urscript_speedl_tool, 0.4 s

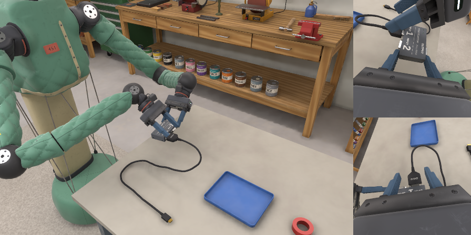R -67 686 904, 69 60 -40, -50 0 -87, 62. L -71 725 1002, -39 56 -73, -86 5 50, 64. Camera 1650, -4 57 82, 100 6 0

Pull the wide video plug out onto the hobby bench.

speedl(in_tool([-0.007, -0.001, 0.009, 0.00, 0.00, 0.01]), a=5) # right
rq_move(110) # right
speedl(in_tool([-0.001, 0.001, 0.001, 0.00, 0.00, 0.00]), a=5) # left
rq_move(129) # left
